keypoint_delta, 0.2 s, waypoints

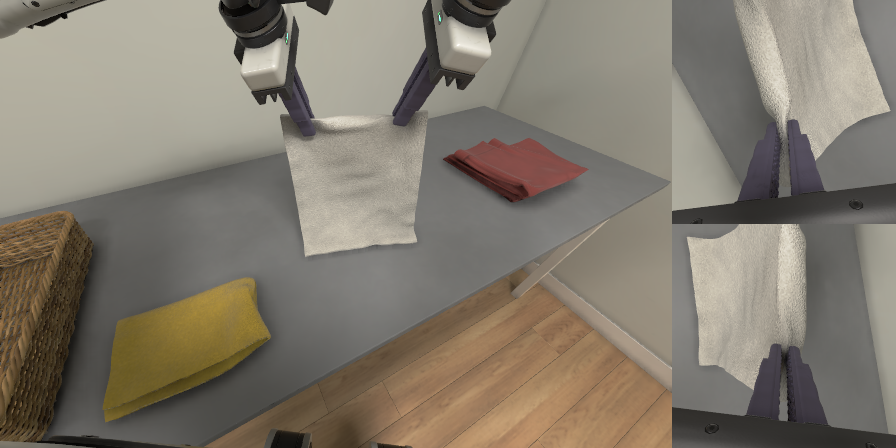R 117 172 438, -19 88 43, 3 -44 90, 8. L -52 191 441, 22 88 42, -3 44 -90, 10. Base. Head 6 46. Camera 1235, 0 72 70, 100 0 0

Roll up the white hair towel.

R500489503500497509500499501 L501489502499495512498498504 B500500500
